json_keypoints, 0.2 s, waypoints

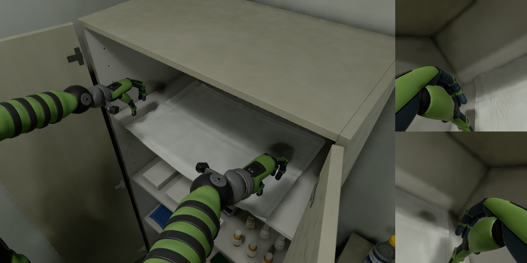R 655 -253 1321, 46 -9 -88, 86 -18 47, 45, tips 15 10 146, 23 71 144, 6 71 144. L 655 265 1320, 46 9 -88, -87 -18 -47, 45, tips 15 -11 146, 23 -71 144, 6 -71 144. Camera 209 -428 1924, 54 50 -68, 66 -75 -3
{"right": {"points": [599.5, -241.8, 1427.1, 626.3, -246.8, 1305.7, 682.9, -258.8, 1336.4], "thumb": [14.6, 10.3, 146.5], "index": [23.2, 70.7, 143.8], "middle": [6.1, 70.9, 143.8]}, "left": {"points": [599.7, 253.8, 1426.5, 626.6, 259.0, 1305.2, 682.7, 270.5, 1335.5], "thumb": [14.5, -10.9, 146.5], "index": [22.9, -70.6, 143.9], "middle": [6.4, -70.8, 143.9]}}

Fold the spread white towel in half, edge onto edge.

{"right": {"points": [531.5, -242.5, 1419.2, 554.6, -247.2, 1297.1, 611.9, -259.3, 1325.8], "thumb": [14.8, 11.0, 146.5], "index": [23.2, 70.0, 143.7], "middle": [6.1, 70.3, 143.7]}, "left": {"points": [531.4, 252.6, 1420.7, 553.9, 257.4, 1298.5, 611.2, 269.8, 1326.9], "thumb": [14.7, -11.1, 146.5], "index": [22.8, -70.6, 143.8], "middle": [6.4, -70.2, 143.8]}}
